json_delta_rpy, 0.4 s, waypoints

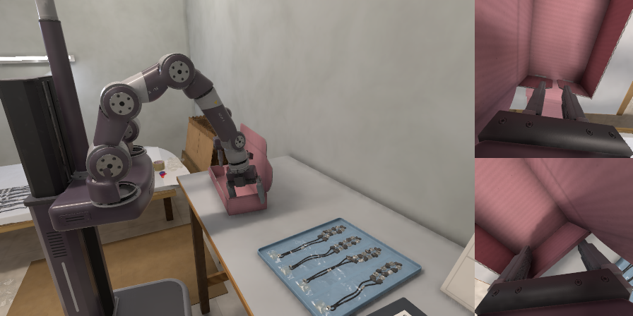R 468 -141 43, 20 -4 -98, 86 -47 19, 89. L 461 180 69, 0 1 -100, -100 -2 0, 34. Base. Camera 229 -939 503, 23 91 -34, 97 -26 -3

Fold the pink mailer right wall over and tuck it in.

{"right": {"position": {"x": 2.5, "y": -6.9, "z": -7.8}, "rotation": {"roll": -3.0, "pitch": 0.3, "yaw": 8.1}, "grip": 0.94}, "left": {"position": {"x": -1.0, "y": -0.1, "z": -8.3}, "rotation": {"roll": 0.0, "pitch": 0.5, "yaw": 0.0}, "grip": 0.37}, "base": {"forward": 0.1, "left": -0.1, "turn_left": 0.0}}
